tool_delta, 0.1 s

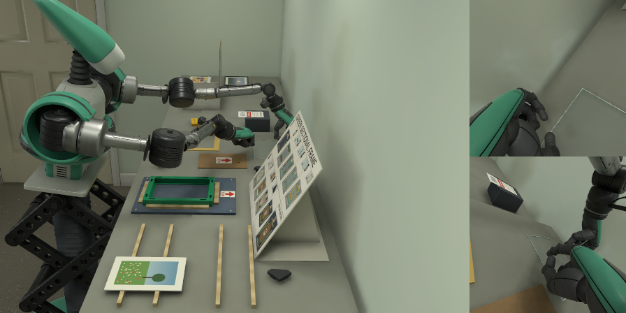R 46 743 1698, 23 95 22, 68 -32 66, 0, tips 32 78 95, 29 111 121, 5 40 64, -10 38 59, -22 38 55. L 207 733 1759, -11 99 4, -93 -12 34, 10, tips 17 -29 106, 18 -65 107, 6 -44 74, -10 -40 66, -22 -39 60. Base. Camera 760, 1 41 91, 100 -2 0

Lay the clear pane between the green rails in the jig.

R500499503t500500500i500500500m500500500r500500500l501500501 L500500504t500500500i500500500m500500500r500500501l500500501 B500500500
